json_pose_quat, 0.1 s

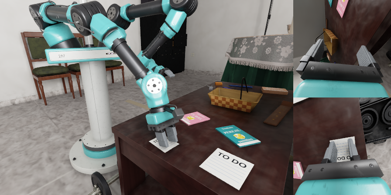R 762 167 518, 36 10 -93, 26 -97 0, 33. L 396 374 617, 80 33 -51, -47 -19 -86, 94. Camera 1142 -54 822, -88 35 -32, 38 92 -4
{"right": {"position": [0.762, 0.167, 0.518], "rotation": [0.024, -0.974, -0.129, -0.186], "gripper": 0.033}, "left": {"position": [0.396, 0.374, 0.617], "rotation": [0.414, -0.719, 0.486, -0.275], "gripper": 0.094}}

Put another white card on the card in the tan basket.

{"right": {"position": [0.749, 0.165, 0.512], "rotation": [0.023, -0.975, -0.131, -0.179]}}
